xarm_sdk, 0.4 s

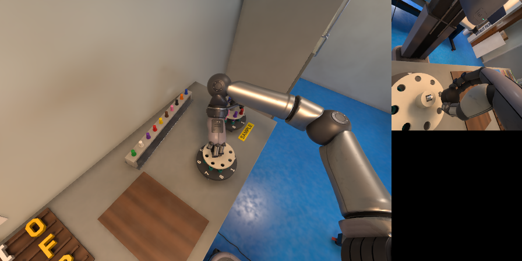R 445 -279 144, 0 1 -100, -58 81 0, 23, tips 13 21 104, 21 57 106, 5 56 105, -8 36 47. Base. Camera 354 31 630, 30 -54 -79, -82 -57 8
arm.set_servo_cartesian([444.7, -278.9, 143.9, 179.8, 0.4, -144.5])
arm.set_gripper_position(247)
arm.move_thumb(12.6, 20.6, 104.4)
arm.move_index(20.6, 56.9, 105.5)
arm.move_middle(4.6, 56.3, 105.2)
arm.move_ring(-8.1, 35.6, 46.6)
base.move(0.0, 0.0, 0.0)

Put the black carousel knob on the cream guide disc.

arm.set_servo_cartesian([434.7, -304.9, 142.1, 180.1, 0.0, -140.0])
arm.set_gripper_position(94)
arm.move_thumb(14.5, 37.5, 100.2)
arm.move_index(19.2, 48.7, 103.3)
arm.move_middle(4.5, 48.0, 102.3)
arm.move_ring(-8.1, 35.7, 46.5)
